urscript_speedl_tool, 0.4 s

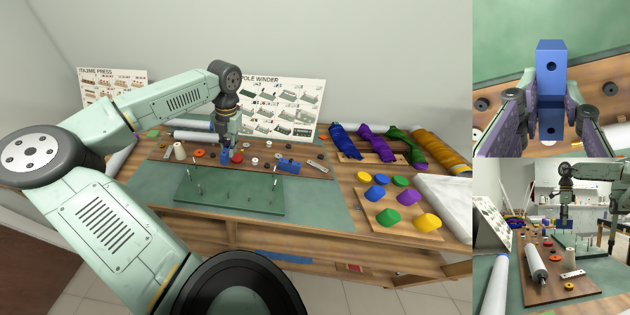R -30 384 427, 0 100 1, -92 0 39, 23. Base. Head 2 45. Camera 530, 0 71 71, 100 0 0

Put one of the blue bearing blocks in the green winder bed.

speedl(in_tool([0.128, 0.126, -0.027, 0.00, -0.01, -0.46]), a=5)
rq_move(255)
set_base([0.000, 0.000, 0.000])
set_head([0.00, 0.00])
